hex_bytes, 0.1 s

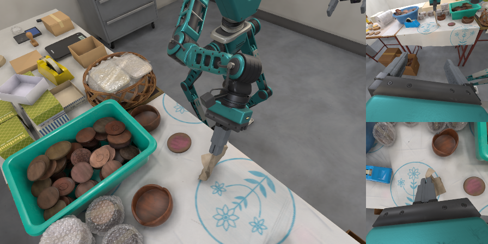R 34 512 344, -33 82 -46, -75 7 66, 2. L 537 440 855, -54 36 -76, -68 35 64, 94. Camera 673, -8 76 65, 100 10 0

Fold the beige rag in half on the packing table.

7BE75D85A800800800FFF800800800800800800000
